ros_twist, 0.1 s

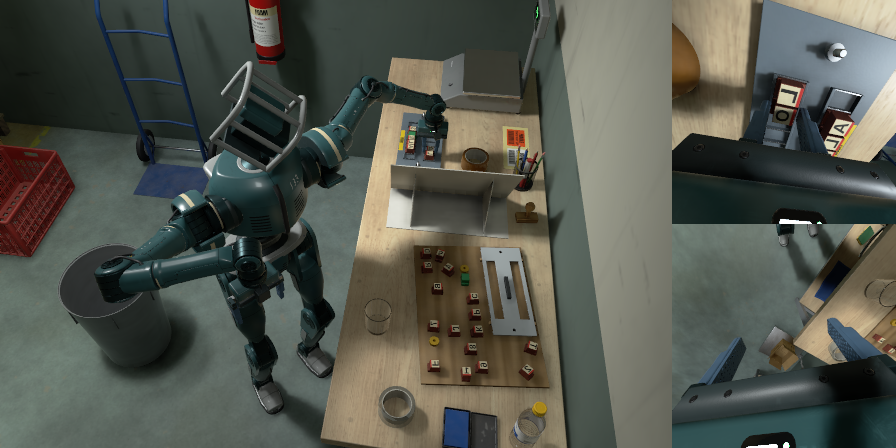R 360 -210 346, 0 0 -100, 0 100 0, 110. L -26 756 46, 1 0 -100, -72 -69 0, 36. Base. Camera 1109 -495 1560, -53 37 -76, 60 80 -3

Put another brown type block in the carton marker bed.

right_twist: {linear: {x: 0.000, y: 0.000, z: 0.000}, angular: {x: 0.00, y: 0.00, z: 0.00}}
right_gripper: {position: 0.110}
left_twist: {linear: {x: 0.003, y: -0.001, z: 0.019}, angular: {x: 0.00, y: 0.00, z: 0.00}}
left_gripper: {position: 0.036}
cmd_vel: {linear: {x: 0.000, y: 0.000}, angular: {z: 0.00}}
